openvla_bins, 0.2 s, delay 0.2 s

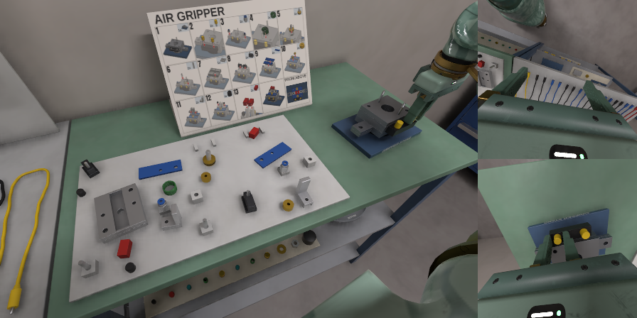R 436 -106 585, -1 65 76, -88 35 -31, 23. L -446 213 62, 0 66 75, -88 36 -32, 110. Base. Head -29 49. Camera 1310, 0 -66 -75

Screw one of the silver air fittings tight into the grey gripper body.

119 117 110 128 119 118 53 128 128 128 128 128 128 255 128 128 128 128 128
